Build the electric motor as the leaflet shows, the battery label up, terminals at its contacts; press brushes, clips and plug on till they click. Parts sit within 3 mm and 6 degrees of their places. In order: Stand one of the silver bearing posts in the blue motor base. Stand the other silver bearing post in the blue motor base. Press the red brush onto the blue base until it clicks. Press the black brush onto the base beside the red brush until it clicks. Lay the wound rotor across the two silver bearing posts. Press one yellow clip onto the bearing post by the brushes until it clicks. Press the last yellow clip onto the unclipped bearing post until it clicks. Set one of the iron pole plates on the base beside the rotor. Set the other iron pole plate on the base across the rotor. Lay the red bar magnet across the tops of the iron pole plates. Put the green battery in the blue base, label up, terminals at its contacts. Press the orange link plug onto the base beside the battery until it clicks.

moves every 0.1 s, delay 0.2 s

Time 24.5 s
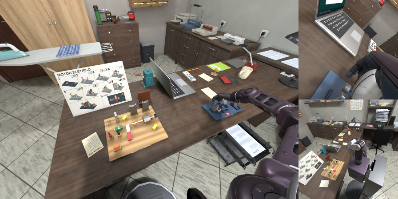C546 R608631365496600505463494593027t513512605i512567605m506537561r492534554l482534548e606565282 E487546

R447492477
R444493479
R442494480499500500500
R442494481
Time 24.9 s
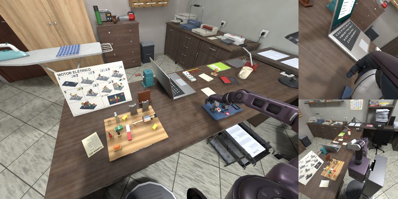C546 R588628357497600505462494592027t513512605i512567605m506537562r492534556l483533550e611560274 E487546

R442495483
R441495484
R441496486499500500500
R441496488
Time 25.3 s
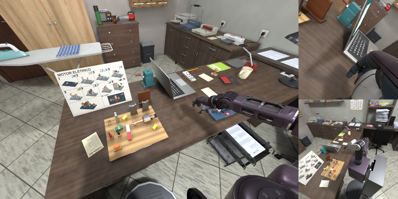C546 R565626350497600504462495592027t513512605i512567605m506537562r492534556l483533550e610560274 E487546

R441496489499499499500e486504528
R441497490
R441496492
R440497492
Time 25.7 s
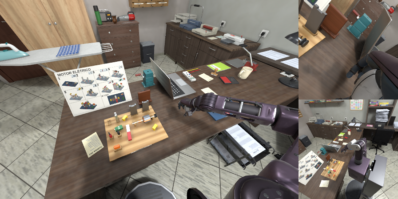C546 R542624345498600503461497592027t513512605i512567605m506537562r492534556l483533550e605562284 E487546

R441497494499500500500
R441498495
R440498496
R441498498500499499500e455508535
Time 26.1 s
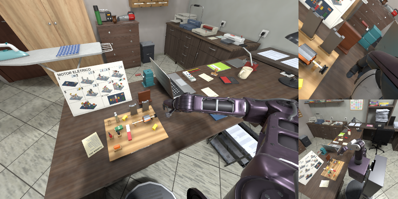C546 R519623342498600502461498592027t513512605i512567605m506537562r492534556l483533550e592567299 E487546

R440498499e450506533
R440498501e448505529
R440499501499500500500e445499526
R440499503e442492523
